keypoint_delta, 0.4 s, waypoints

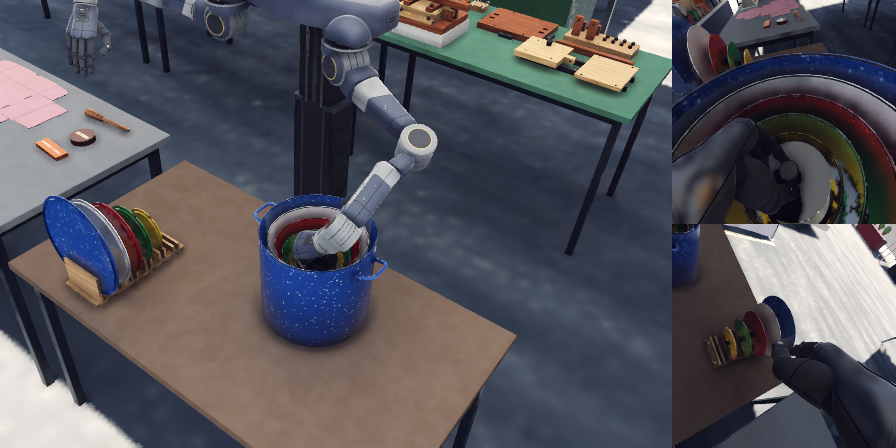R -619 823 1665, 0 99 14, -3 14 -99, 19, tips 51 87 76, 21 120 117, 4 123 122, -13 124 115, -30 109 99. L 6 1148 1248, 22 91 35, 92 -7 -39, 10, tips 14 -29 124, 15 -63 125, 7 -45 63, -10 -43 56, -22 -42 51. Base. Camera 1345, 3 64 77, 100 -5 0

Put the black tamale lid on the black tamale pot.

R500500501500501494500500503t500500499i500500500r500500500l500500500 L500508501491502502510500494t502483495i503516494m500500500r500500500l500500500
